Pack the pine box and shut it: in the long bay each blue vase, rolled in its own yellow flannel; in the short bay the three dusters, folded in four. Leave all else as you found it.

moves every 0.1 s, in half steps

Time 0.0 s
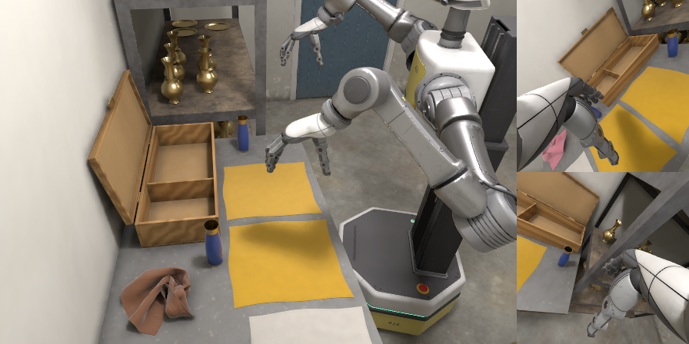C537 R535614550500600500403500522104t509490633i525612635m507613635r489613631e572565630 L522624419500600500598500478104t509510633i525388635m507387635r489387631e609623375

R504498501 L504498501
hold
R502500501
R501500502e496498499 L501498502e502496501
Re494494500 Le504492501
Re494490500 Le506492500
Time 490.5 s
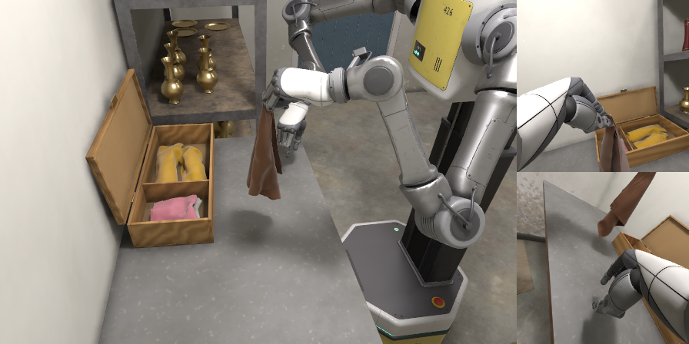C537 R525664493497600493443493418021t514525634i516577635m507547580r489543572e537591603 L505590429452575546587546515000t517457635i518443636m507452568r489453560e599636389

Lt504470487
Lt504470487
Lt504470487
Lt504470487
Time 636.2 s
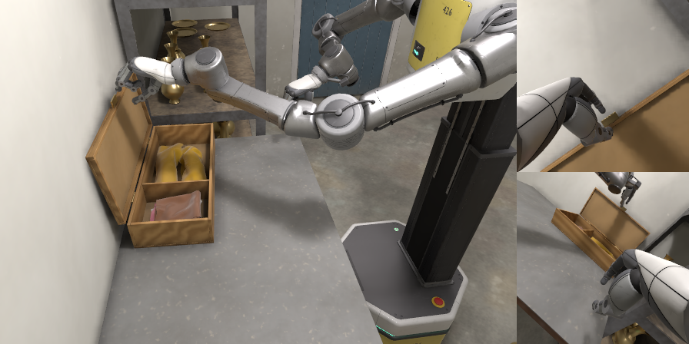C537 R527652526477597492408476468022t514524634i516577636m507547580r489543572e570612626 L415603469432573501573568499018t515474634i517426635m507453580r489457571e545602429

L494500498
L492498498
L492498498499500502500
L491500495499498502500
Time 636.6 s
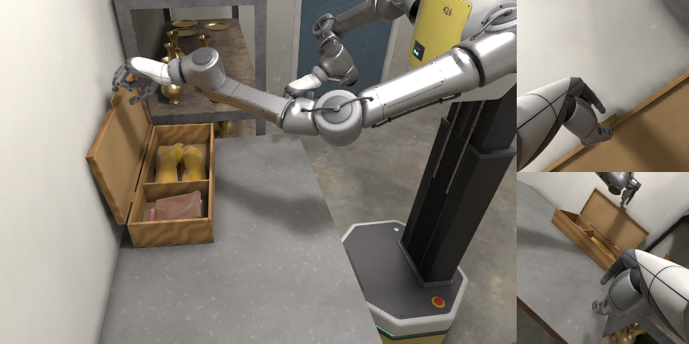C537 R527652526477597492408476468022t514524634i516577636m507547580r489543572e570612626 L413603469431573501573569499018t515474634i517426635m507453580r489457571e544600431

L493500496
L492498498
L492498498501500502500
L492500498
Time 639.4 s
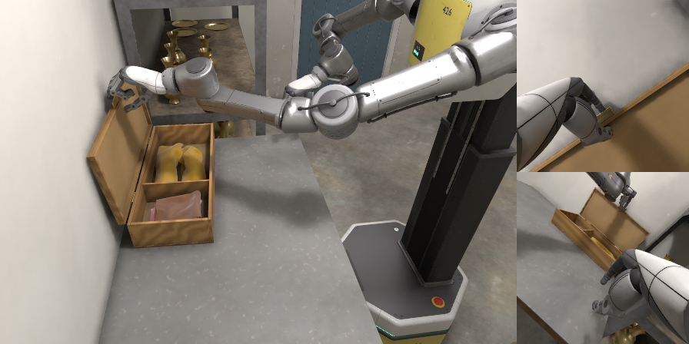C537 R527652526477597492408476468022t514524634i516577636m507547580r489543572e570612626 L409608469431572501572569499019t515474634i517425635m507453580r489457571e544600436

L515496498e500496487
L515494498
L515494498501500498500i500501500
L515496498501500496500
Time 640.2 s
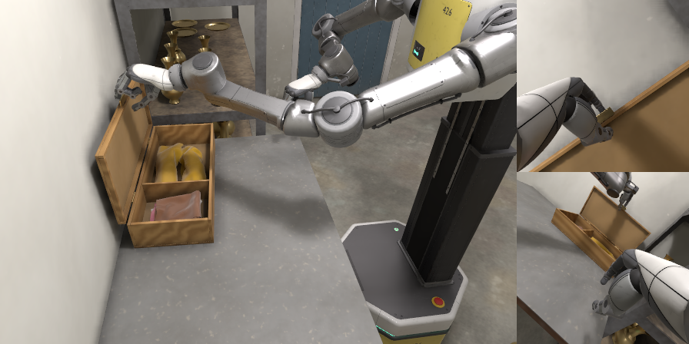C537 R527652526477597492408476468022t514524634i516577636m507547580r489543572e570612626 L414608469434575501575566499019t515474634i516425635m507453580r489457571e545601431

L513496498
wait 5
Li500499500
hold
L502498499
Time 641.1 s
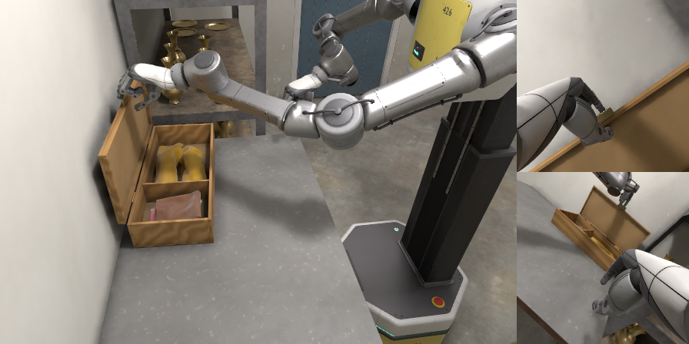C537 R527652526477597492408476468022t514524634i516577636m507547580r489543572e570612626 L415608469436576501576564499019t515474634i516425636m507453580r489457571e545602430

hold
hold
L509494497499500498500i500501500
L516490496499500496500t501497501i500505500
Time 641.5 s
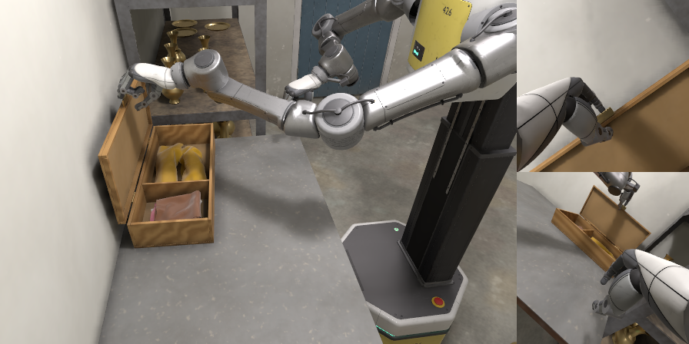C537 R527652526477597492408476468022t514524634i516577636m507547580r489543572e570612626 L416607469436577500577564499019t515474634i516425636m507453580r489457571e545601429

L520492498i500501500
L521496500501500498500t501496500
L523498501t500498499i500504499
L525500499501500498500t501492498i501511498m500500498r500500498
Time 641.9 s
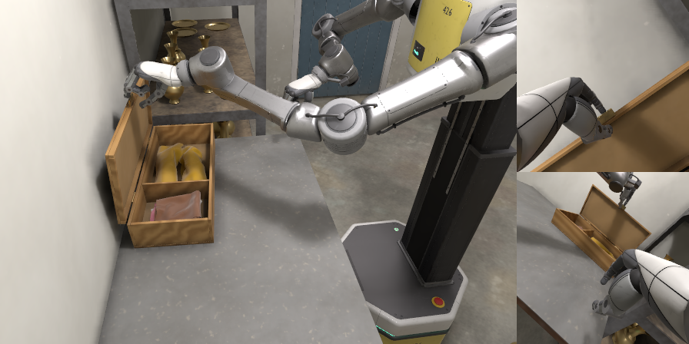C537 R527652526477597492408476468022t514524634i516577636m507547580r489543572e570612626 L420607470437578501578563499013t515470634i517428635m507453580r489457571e546603427

L528502498t501486496i502518495m500500496r500500497
L529500500501500498500t501481494i503520493r500500497
L531500501t501485495i502515495m500500497r500500497
L531502501499500498500t500493498i501506498m500500497r500500497
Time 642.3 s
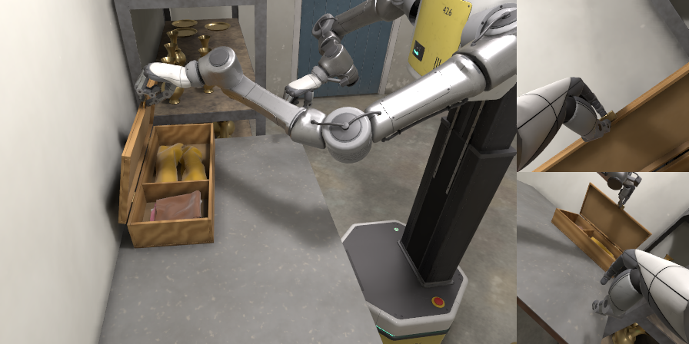C537 R527652526477597492408476468022t514524634i516577636m507547580r489543572e570612626 L426608470439579501579561499000t517460632i518441632m507453576r489457567e549607423

L533502502t499499500i500500501m500500497r500500497
L533504502501500498500t499502501i500497502m500500497r500500497
L531504501501500498500t499502501m500500497r500499497
L529504500t499502501i499498501e508508488
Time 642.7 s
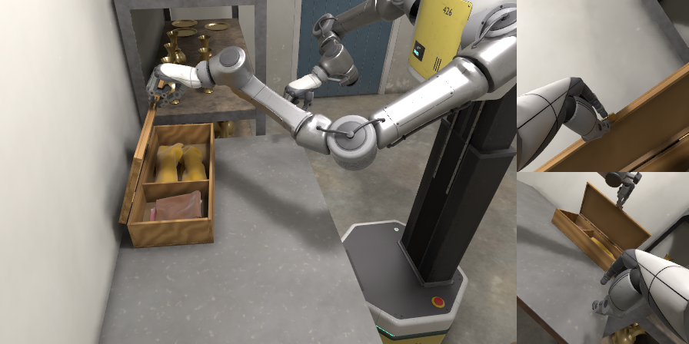C537 R527652526477597492408476468022t514524634i516577636m507547580r489543572e570612626 L432609471439580501580561499000t517461632i518439634m507453572r489456564e551610421

L527508500501500498500t499506502i498492502m500500505r500501506
L525510499t499506501i498492501r500501506
L519506499501500498500t499505501r500501506
Lm500500502r500499503
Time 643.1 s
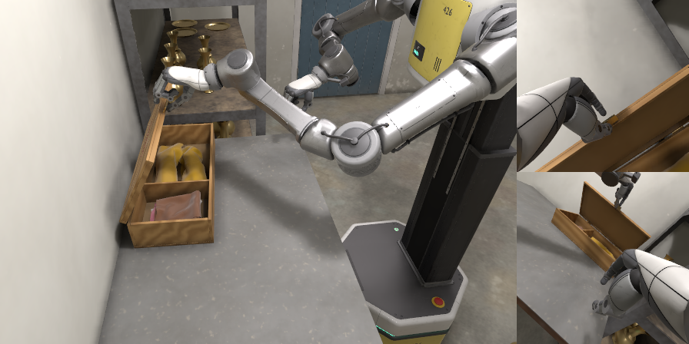C537 R527652526477597492408476468022t514524634i516577636m507547580r489543572e570612626 L436611471440580501580560499009t516467634i516432635m507453577r489457569e554612418

Lm500500502
L502498499m500500502r500500501
L507500498m500500502
L511504499
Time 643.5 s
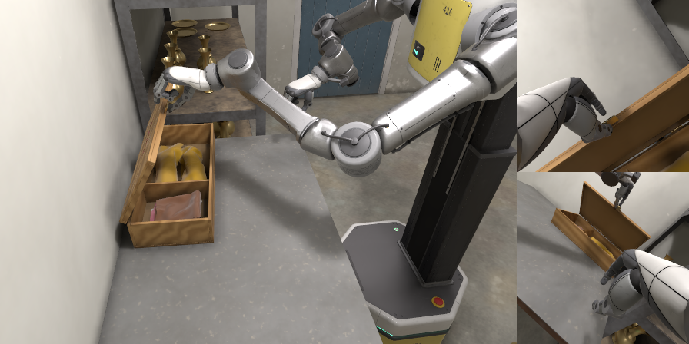C537 R527652526477597492408476468022t514524634i516577636m507547580r489543572e570612626 L437611471441580501580559499010t515468634i516431635m507453579r489457571e554613418

L515508498499502502500
L521510500501502504500
L527514500500502506500
L531518501500502506500
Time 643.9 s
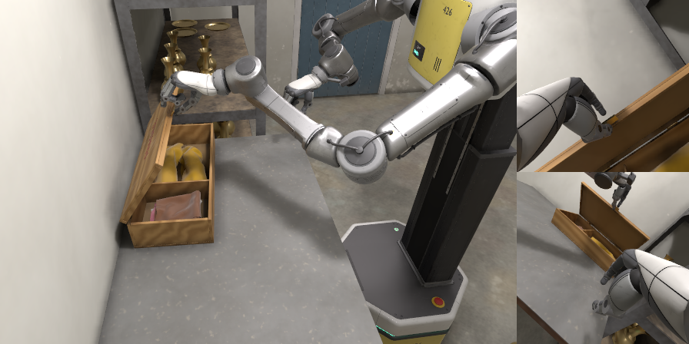C537 R527652526477597492408476468022t514524634i516577636m507547580r489543572e570612626 L441614471439579501579561498010t515468634i516431635m507453580r489457571e557617417

L531520501500502506500
L533524502500502506500
L535528502500502508500
L534530500500502508500
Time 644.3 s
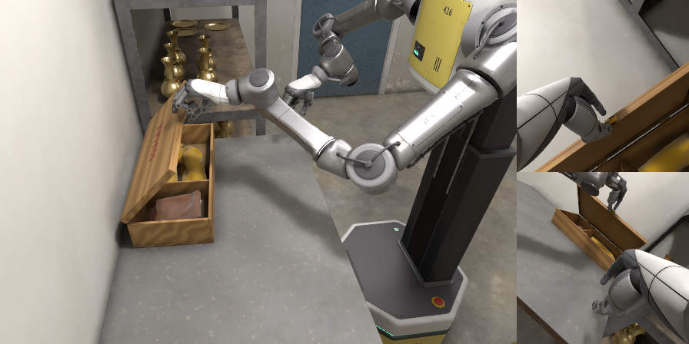C537 R527652526477597492408476468022t514524634i516577636m507547580r489543572e570612626 L448620472434575502575566497010t515468634i516431635m507453580r489457571e563624415

L533530502502502509500e531530493
L531532501502502509500
L531534501502502509500t500499500
L529536500500502506500
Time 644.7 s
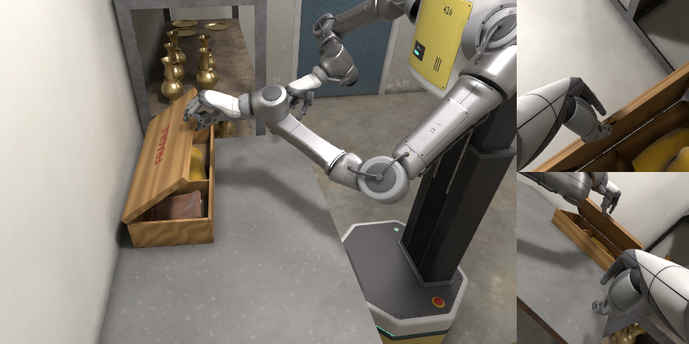C537 R527652526477597492408476468022t514524634i516577636m507547580r489543572e570612626 L454627473430571503571571496011t515468634i516431635m507453580r489457571e571631414

L527536500500502506500
L525536499502502509500
L523536499502504509500t500498500
L521536500500504508500
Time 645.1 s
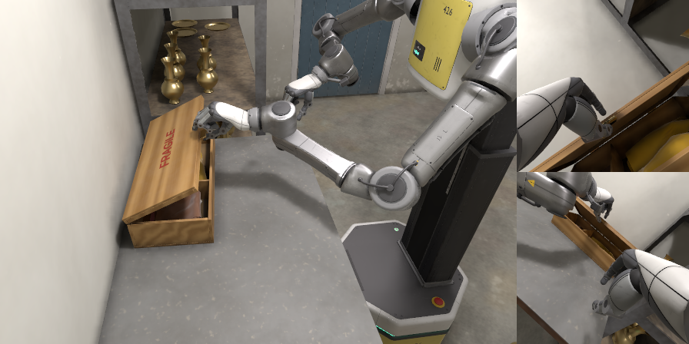C537 R527652526477597492408476468022t514524634i516577636m507547580r489543572e570612626 L459635473426567505567574495010t515468635i516431635m507453580r489457571e579638415

L519536499500502506500e526520504
L517534499502502507500
L515530500502502507500
L513530500500502506500
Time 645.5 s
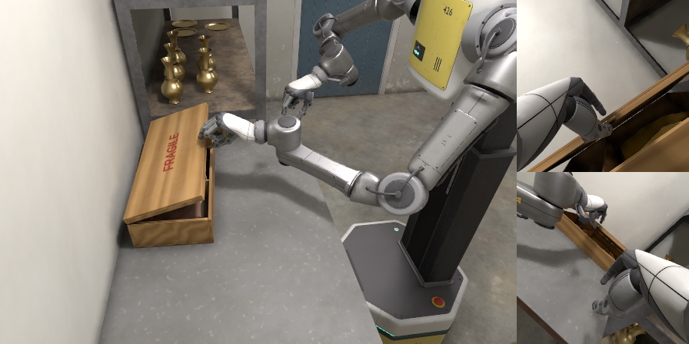C537 R527652526477597492408476468022t514524634i516577636m507547580r489543572e570612626 L462642474423563506563578495010t515468635i516431635m507453580r489457571e585643416

L511526499500500506500
L509524498501500504500t500498499
L509522498501502504500
L507520498501502504500
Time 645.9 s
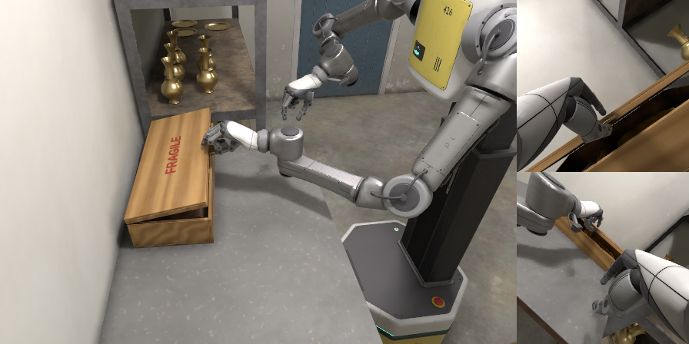C537 R527652526477597492408476468022t514524634i516577636m507547580r489543572e570612626 L463647474421561507560580494010t516467634i516431635m507453580r489457571e589646418

L507518498501502504500
L506516500
L505516497501500502500
L504512499501500502500
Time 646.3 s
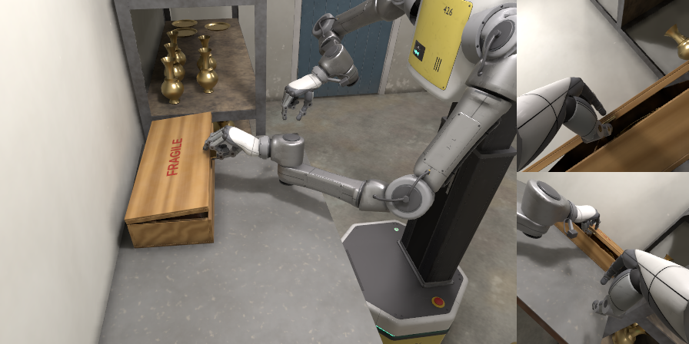C537 R527652526477597492408476468022t514524634i516577636m507547580r489543572e570612626 L464652473419558508558581495009t516467634i516431635m507453580r489457571e591647419

L504510499499502502500t500499500
L502508499499502502500
L503508497
L503508497
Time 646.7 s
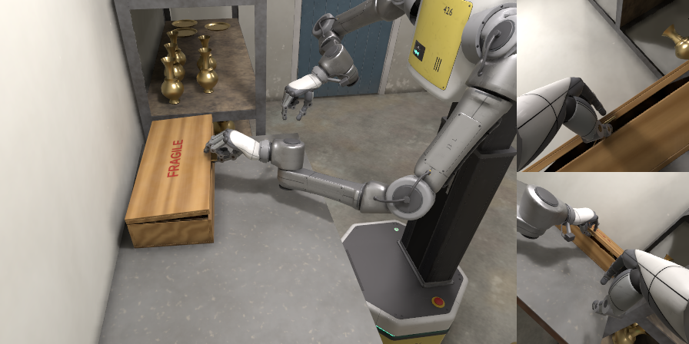C537 R527652526477597492408476468022t514524634i516577636m507547580r489543572e570612626 L464654473419557508557582494010t516468634i516431635m507453580r489457571e591647418

L502508499
L502506499
L502504499
L502506499
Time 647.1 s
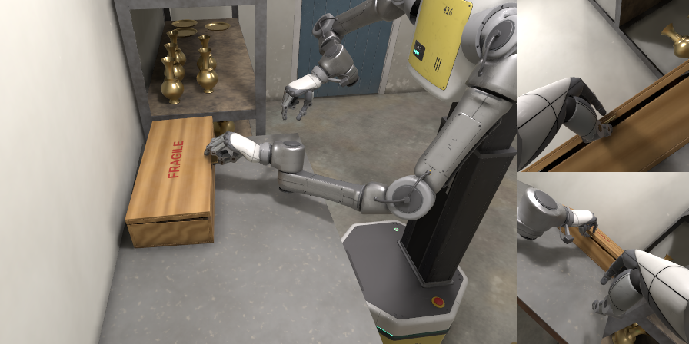C537 R527652526477597492408476468022t514524634i516577636m507547580r489543572e570612626 L464656473419558508557582494010t516468634i516431635m507453580r489457571e591647418

L502506499
L502504499
L502504499
L502506499
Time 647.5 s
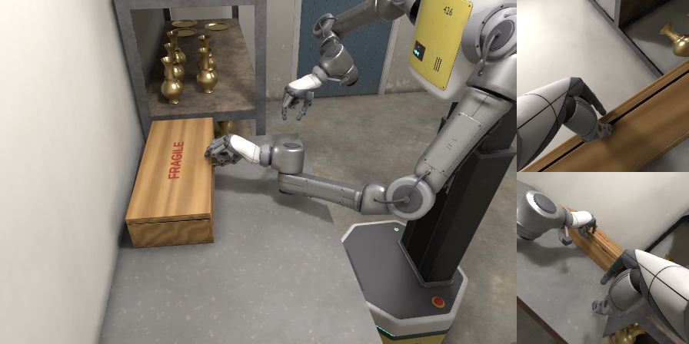C537 R527652526477597492408476468022t514524634i516577636m507547580r489543572e570612626 L465658473419557508557582494010t516468634i516431635m507453580r489457571e591647418

L501506498
L500506500
L502506501i500501500
L502506499
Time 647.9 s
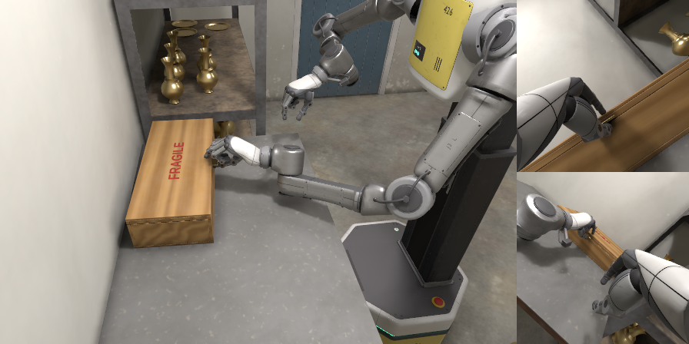C537 R527652526477597492408476468022t514524634i516577636m507547580r489543572e570612626 L465659474418557508557582494010t516467634i516429636m507453580r489457571e591646418

L501506498
L501504498500500500500
Lt500501500i501504500
hold
Lt500502500
Rt500497500i500504500 Lt499505500i500500499
